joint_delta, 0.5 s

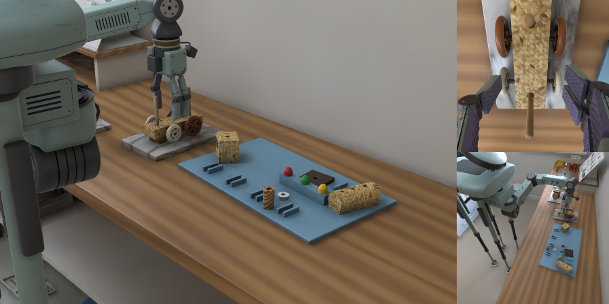R joints -87 103 77 102 74 100 -23, 624 272 94, 0 0 -100, 9 -100 0, 75. Torso joints 618. Base. Camera -169 -967 632, 56 72 -41, 79 -62 1

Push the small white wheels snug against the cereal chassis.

R472485508538511486496529
